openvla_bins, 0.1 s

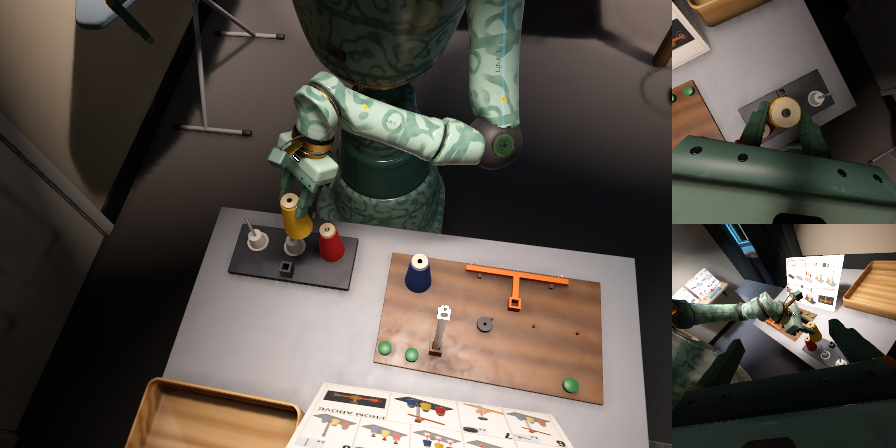R -246 -329 789, 69 72 -2, -73 69 -3, 110. L -78 -38 934, -28 73 63, -63 -63 46, 39. Base. Camera 1020, -10 -48 -87

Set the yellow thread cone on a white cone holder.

128 128 128 128 128 128 255 123 126 131 129 131 130 66 128 128 128
